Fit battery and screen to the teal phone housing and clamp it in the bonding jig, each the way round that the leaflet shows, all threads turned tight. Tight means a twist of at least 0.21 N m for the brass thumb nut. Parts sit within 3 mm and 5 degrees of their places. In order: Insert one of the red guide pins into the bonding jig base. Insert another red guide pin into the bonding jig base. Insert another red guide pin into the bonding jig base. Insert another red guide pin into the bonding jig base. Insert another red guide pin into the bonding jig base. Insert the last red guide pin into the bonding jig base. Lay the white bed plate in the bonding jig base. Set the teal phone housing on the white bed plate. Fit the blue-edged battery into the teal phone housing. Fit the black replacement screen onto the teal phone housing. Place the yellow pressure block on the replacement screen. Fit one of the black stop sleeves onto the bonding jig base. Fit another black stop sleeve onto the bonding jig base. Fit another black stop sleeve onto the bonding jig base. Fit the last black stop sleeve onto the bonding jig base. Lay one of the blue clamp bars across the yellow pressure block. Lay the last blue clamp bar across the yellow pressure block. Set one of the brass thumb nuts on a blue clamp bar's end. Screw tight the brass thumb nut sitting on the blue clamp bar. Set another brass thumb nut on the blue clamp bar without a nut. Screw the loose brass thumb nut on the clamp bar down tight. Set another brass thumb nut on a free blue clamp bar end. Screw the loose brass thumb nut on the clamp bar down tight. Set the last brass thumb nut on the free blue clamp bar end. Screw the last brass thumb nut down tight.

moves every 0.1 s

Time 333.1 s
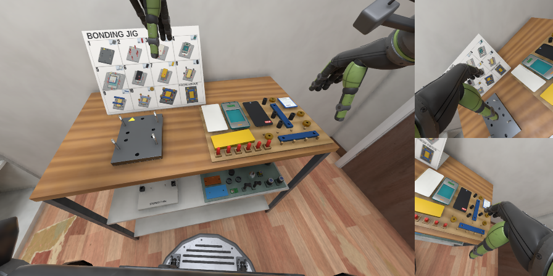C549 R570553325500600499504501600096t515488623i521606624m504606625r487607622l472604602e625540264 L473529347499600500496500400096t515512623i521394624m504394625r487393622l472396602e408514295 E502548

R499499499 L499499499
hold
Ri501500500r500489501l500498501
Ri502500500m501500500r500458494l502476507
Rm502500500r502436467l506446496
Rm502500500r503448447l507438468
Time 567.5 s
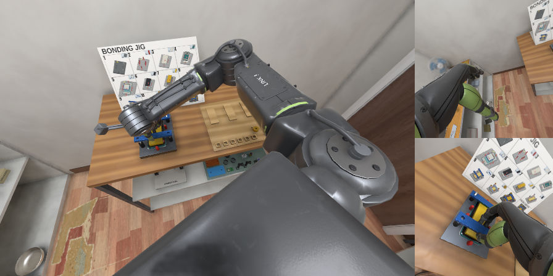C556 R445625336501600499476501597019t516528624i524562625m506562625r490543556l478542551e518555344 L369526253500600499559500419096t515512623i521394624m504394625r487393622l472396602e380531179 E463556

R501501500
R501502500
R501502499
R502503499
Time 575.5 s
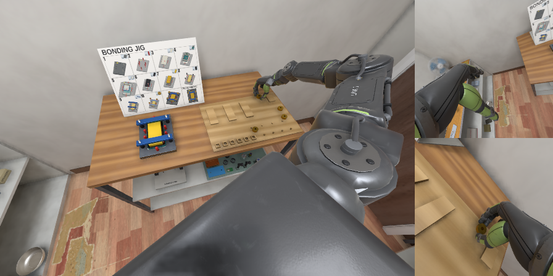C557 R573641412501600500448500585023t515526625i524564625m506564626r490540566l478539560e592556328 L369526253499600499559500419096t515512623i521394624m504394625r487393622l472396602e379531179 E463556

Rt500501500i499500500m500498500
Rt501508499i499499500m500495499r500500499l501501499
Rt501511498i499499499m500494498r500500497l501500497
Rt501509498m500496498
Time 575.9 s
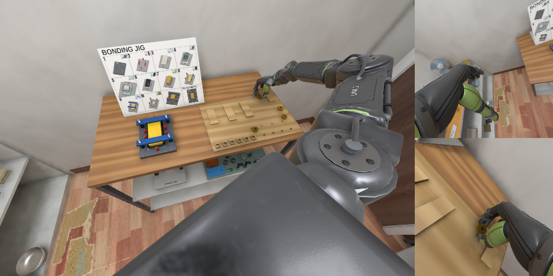C557 R573641412501600500448500585022t515527624i523564626m506564626r490540564l479539558e592556328 L369526253499600499559500419096t515512623i521394624m504394625r487393622l472396602e379531179 E463556

R500493499t500509498i500496499m500495498r500500497l501500497
R499483499t500510498i500495499r500500497l501500497
R490476495500498500500r500500497
R474477489500494500500r500500497l500500498
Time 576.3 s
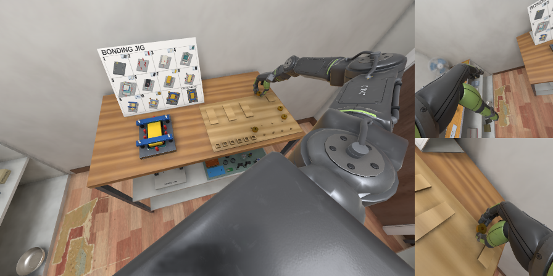C557 R569635411501600500446501584021t515528625i524563625m507564626r490540561l480539555e594554326 L369526253499600499559500419096t515512623i521394624m504394625r487393622l472396602e379531179 E463556

R460481484500491500500m499494498r500500497l500500498
R452486481500489500500t501511497l500501498
R449489480500487500500t501513496i499495498m499493497r500501498
R449492480500487500500l500501499
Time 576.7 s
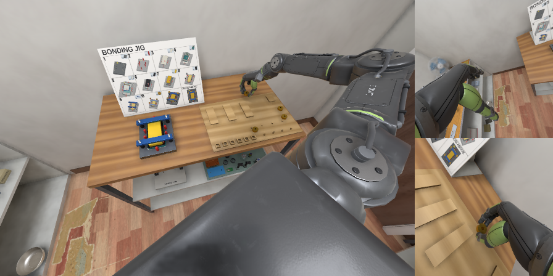C557 R549630403501600500432501573020t516528624i524563625m506564625r491540558l479540552e596552325 L369526253499600499559500419096t515512623i521394624m504394625r487393622l472396602e379531179 E463556

R449493481500487500500t501513496i499494498m500492497l500501499
R449493481500487500500r499501499e488495511 Le500500500
R449494480500487500500l500501499e485494513
R449493480500487501500r499501499e484496512
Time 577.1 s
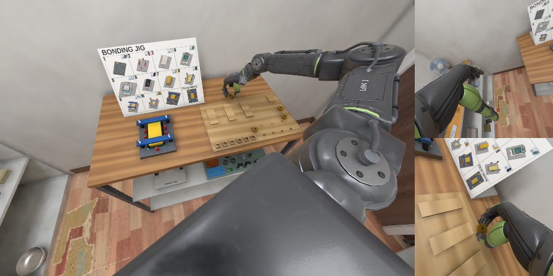C557 R526628396502600501419501559020t516528624i524563625m506564625r490541557l479541551e591551329 L369526253499600499559500419096t515512623i521394624m504394625r487393622l472396602e379531179 E463556

R449494480499487501500r500501499l500501499e481497514
R449493480500487500500e478497516
R450493480500487500500e475495516
R450494480500487500500t500513496r500502499
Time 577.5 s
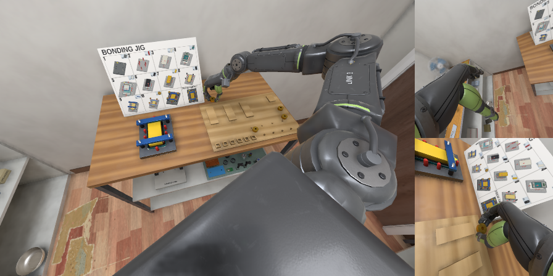C557 R504625388501600500409501542020t516528624i524563625m506564625r490542556l478542551e582549335 L369526253499600499559500419096t515512623i521394624m504394625r487393622l472396602e379531179 E463556

R450494480500487500500
R449493480500487501500
R449493480500487501500
R450494480500487500500e464497513
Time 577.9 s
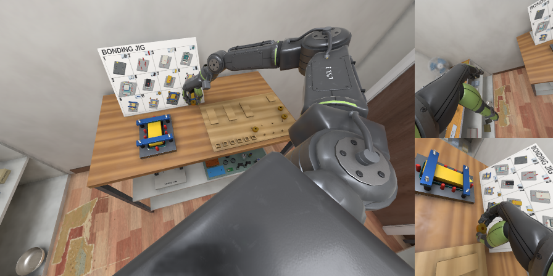C557 R482623379501600501403501523020t516528624i524563625m506564625r490543556l478542551e569548342 L369526253499600499559500419096t515512623i521394624m504394625r487393622l472396602e379531179 E463556

R450494481500487500500e460496512
R450494481500487501500
R450494480500488501500
R450493480500488500500
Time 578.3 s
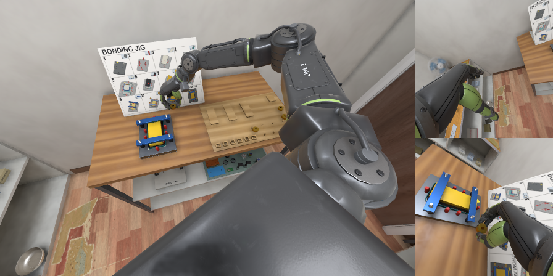C557 R463621373501600500400501506020t516528624i524563625m506564625r490543556l478542551e552548346 L369526253500600499559500419096t515512623i521394624m504394625r487393622l472396602e379531179 E463556

R450493480500487500500e454504503
R450494480500487501500e453503500
R451495481500487501500
R454497482500488500500
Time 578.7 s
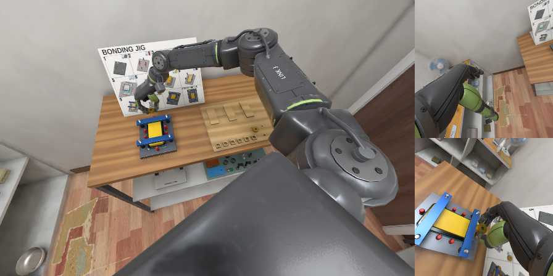C557 R438619364501600500401501484020t516528624i524563625m506564625r490543556l478542551e531550346 L369526253499600500559500419096t515512623i521394624m504394625r487393622l472396602e379531179 E463556

R460501484500490500500
R467503487500493501500
R478507491500496501500
R491510496
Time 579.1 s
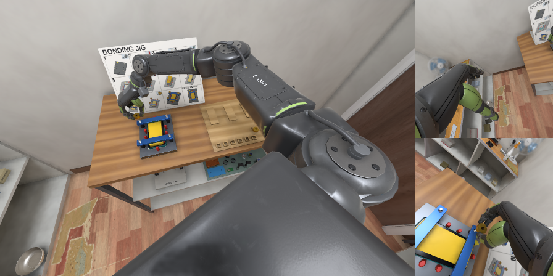C556 R425622359501600500403501475020t516528624i524563625m506564625r490543556l478542551e516556343 L369527253500600500559500419096t515512623i521394624m504394625r487393622l472396602e380531179 E463556

R499509499
hold
hold
R501498500501500500500t499513497i498494498
